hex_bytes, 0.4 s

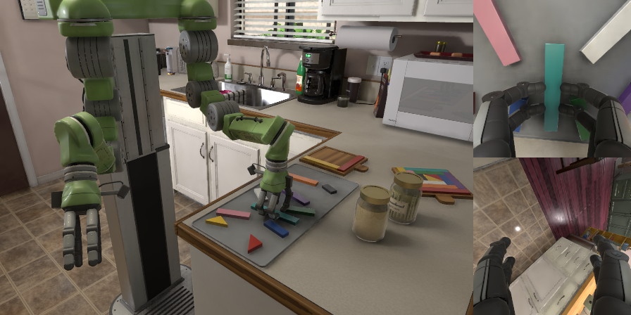R -288 428 489, 15 79 -60, 33 -61 -72, 126, tips 18 -74 147, 18 74 147, -18 74 147, -18 -74 147. L 109 545 818, 0 100 0, 58 0 81, 19, tips 18 18 131, 18 -17 131, -18 -17 131, -18 18 132. Base. Camera 1517, 0 41 91, 100 0 0

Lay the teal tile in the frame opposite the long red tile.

8008008008008008000008008008008008008008008008008008008008037FD7EC800800800F888008017EC8008227DF80081C7E38007AD7DA800800800
